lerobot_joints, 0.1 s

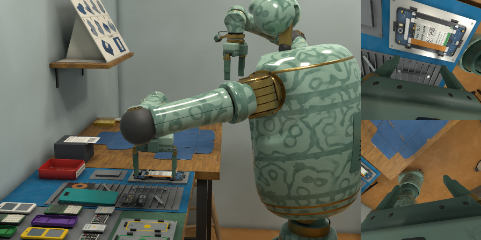R joints 132 61 -88 120 -113 135 -167, 393 -267 293, 0 0 -100, 0 -100 0, 110. L joints 85 53 -84 123 112 -108 40, 427 214 42, 0 -1 -100, -90 -44 0, 105. Torso joints 243. Base. Camera -394 1418 548, 51 -83 -23, -85 -52 1
{"right_j1.pos": 131.9, "right_j2.pos": 60.8, "right_j3.pos": -88.1, "right_j4.pos": 120.1, "right_j5.pos": -112.7, "right_j6.pos": 134.8, "right_j7.pos": -166.7, "right_grip.pos": 100, "left_j1.pos": 85.3, "left_j2.pos": 53.1, "left_j3.pos": -84.0, "left_j4.pos": 122.7, "left_j5.pos": 111.8, "left_j6.pos": -107.7, "left_j7.pos": 40.0, "left_grip.pos": 95, "t1.pos": 242.8, "forward.pos": 0.0, "left.pos": 0.0, "turn_left.pos": 0.0}

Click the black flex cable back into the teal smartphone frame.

{"right_j1.pos": 131.9, "right_j2.pos": 60.8, "right_j3.pos": -88.1, "right_j4.pos": 120.1, "right_j5.pos": -112.8, "right_j6.pos": 134.8, "right_j7.pos": -166.7, "right_grip.pos": 100, "left_j1.pos": 83.0, "left_j2.pos": 60.2, "left_j3.pos": -83.0, "left_j4.pos": 125.1, "left_j5.pos": 110.4, "left_j6.pos": -105.9, "left_j7.pos": 34.5, "left_grip.pos": 95, "t1.pos": 242.8, "forward.pos": 0.0, "left.pos": 0.1, "turn_left.pos": 0.0}
